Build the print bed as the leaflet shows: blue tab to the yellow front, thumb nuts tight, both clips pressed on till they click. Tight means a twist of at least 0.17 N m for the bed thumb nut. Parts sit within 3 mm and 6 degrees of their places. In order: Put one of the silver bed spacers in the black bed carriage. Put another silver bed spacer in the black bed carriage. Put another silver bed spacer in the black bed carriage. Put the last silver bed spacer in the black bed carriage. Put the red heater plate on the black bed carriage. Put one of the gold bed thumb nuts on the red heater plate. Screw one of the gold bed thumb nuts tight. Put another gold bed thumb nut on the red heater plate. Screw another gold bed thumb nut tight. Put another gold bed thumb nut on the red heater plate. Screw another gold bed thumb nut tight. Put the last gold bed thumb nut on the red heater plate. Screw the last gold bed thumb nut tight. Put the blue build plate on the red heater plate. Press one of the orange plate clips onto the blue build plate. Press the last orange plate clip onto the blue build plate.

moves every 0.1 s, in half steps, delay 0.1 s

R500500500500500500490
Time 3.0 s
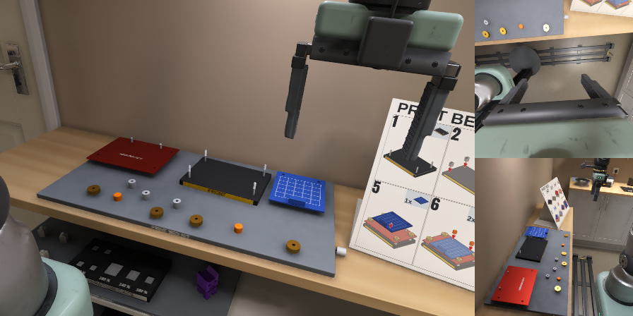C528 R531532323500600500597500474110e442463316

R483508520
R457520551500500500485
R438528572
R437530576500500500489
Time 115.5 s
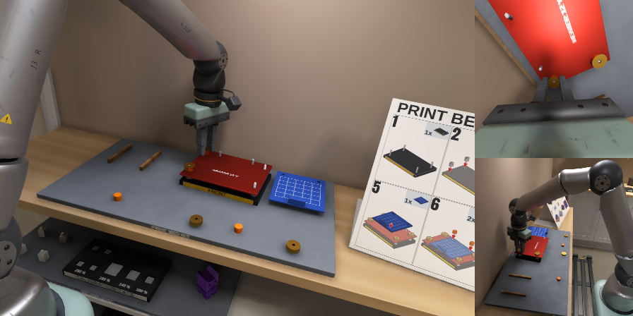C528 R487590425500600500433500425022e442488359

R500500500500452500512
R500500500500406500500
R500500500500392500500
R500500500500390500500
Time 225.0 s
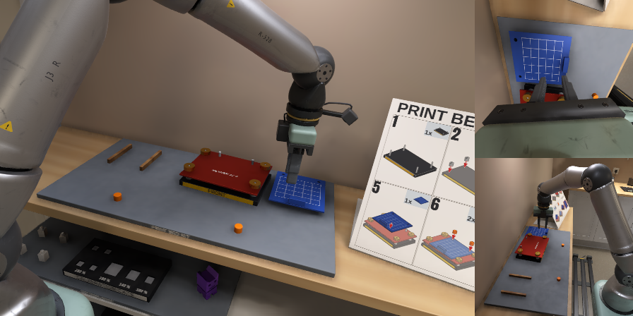C528 R538584389500600500483500401031e460493357

R518502471500520500500
R510502481500512500500
R505502490
hold
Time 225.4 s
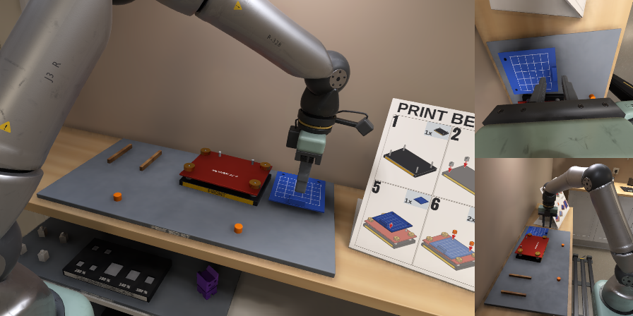C528 R541585384500600500473500404031e461493356

hold
hold
hold
R498518501
R498538501499500498500
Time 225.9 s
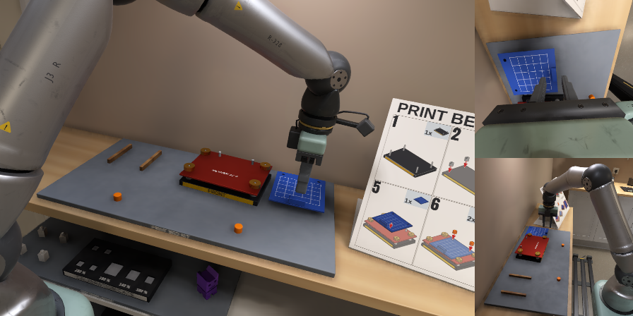C528 R541586384500600500473500404031e461494357

R498542501
R498534501
R499524498
R500516500
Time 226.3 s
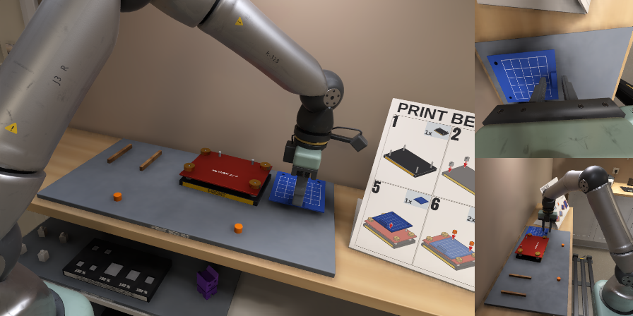C528 R540594384500600500473500404031e463495359

R500508500
hold
hold
R500498500500498500469
hold
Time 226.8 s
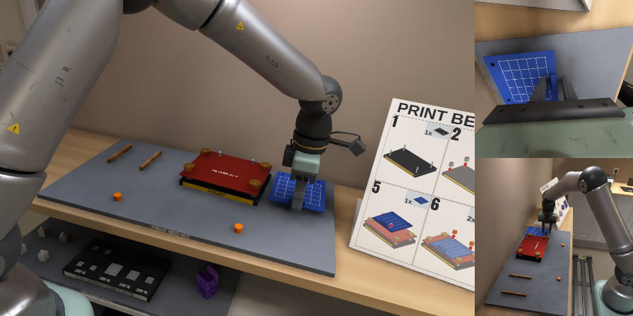C528 R540595384500600500473500404031e463496359

hold
hold
R500500500
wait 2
R500470500
R493442501
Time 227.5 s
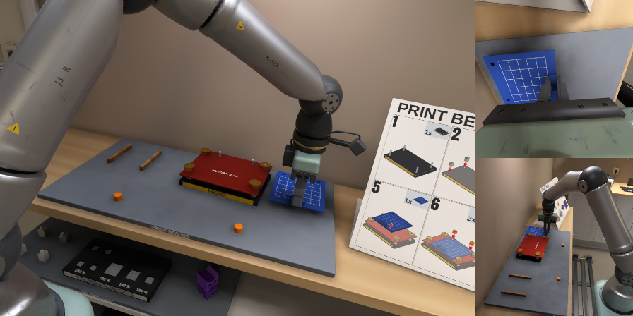C528 R540594384500600500474500403011e463495358

R464440507500502500500
R434458515500504500500
R411478519500504500500
R399494519500504500500
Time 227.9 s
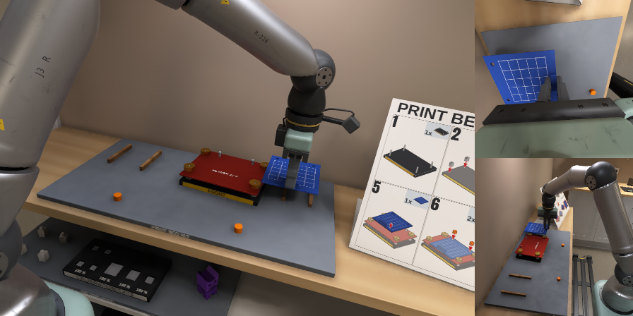C528 R530583386501600500472500404011e452488353

R396500521498504501500
R396498521500504503500
R408498519501504502500
R424500516500504500500
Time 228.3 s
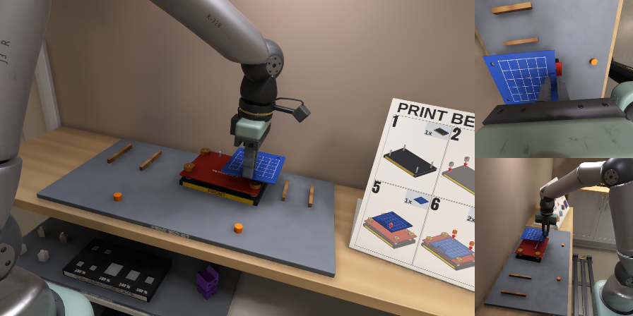C528 R508583391500600500469500405011e440482345

R450500512
R473500505
R489500502
R494498502
